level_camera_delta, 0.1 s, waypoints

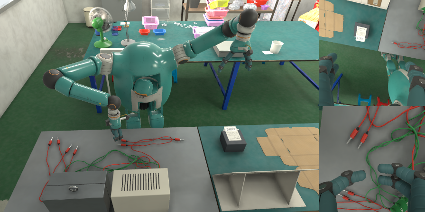R -226 916 801, -7 100 -5, 52 -1 -86, 19, tips 0 -19 129, 12 18 130, -12 18 130. L 367 531 901, 0 100 0, -98 0 -21, 126, tips 0 75 145, 12 -74 147, -12 -74 147. Base. Camera 1052, 1 65 76, 100 -2 0

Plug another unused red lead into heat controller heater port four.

R506511518500528500499t500501500i500501501m500500500 L500500500500500500500 B500500500
